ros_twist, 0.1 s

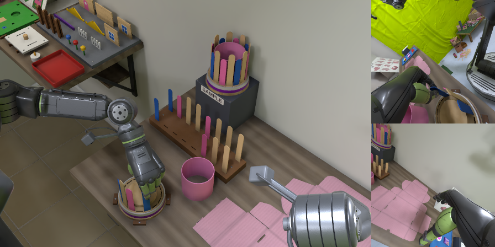R 452 -319 399, 0 0 -100, 100 0 0, 96, tips 15 -12 123, 21 106 124, 4 106 125, -13 107 122, -28 104 102. L 417 106 109, -1 -10 -99, 27 96 -10, 0, tips 15 -40 125, 17 -57 125, 6 -45 63, -10 -43 56, -22 -42 50. Base. Camera 72 -393 1015, 48 49 -73, 71 -70 0

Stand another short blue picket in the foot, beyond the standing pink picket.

right_twist: {linear: {x: 0.000, y: 0.000, z: 0.000}, angular: {x: 0.00, y: 0.00, z: 0.00}}
right_gripper: {position: 0.096}
right_thumb: {thumb_x: 0.000, thumb_y: 0.000, thumb_z: 0.000}
right_index: {index_x: 0.000, index_y: 0.000, index_z: 0.000}
right_middle: {middle_x: 0.000, middle_y: 0.000, middle_z: 0.000}
right_ring: {ring_x: 0.000, ring_y: 0.000, ring_z: 0.000}
right_little: {little_x: 0.000, little_y: 0.000, little_z: 0.000}
left_twist: {linear: {x: 0.000, y: 0.000, z: 0.000}, angular: {x: 0.00, y: 0.00, z: 0.00}}
left_gripper: {position: 0.009}
left_thumb: {thumb_x: 0.000, thumb_y: 0.000, thumb_z: 0.000}
left_index: {index_x: 0.001, index_y: -0.009, index_z: -0.003}
left_middle: {middle_x: 0.000, middle_y: 0.030, middle_z: 0.020}
left_ring: {ring_x: 0.000, ring_y: -0.010, ring_z: 0.020}
left_little: {little_x: 0.004, little_y: 0.012, little_z: 0.044}
cmd_vel: {linear: {x: 0.000, y: 0.000}, angular: {z: 0.00}}
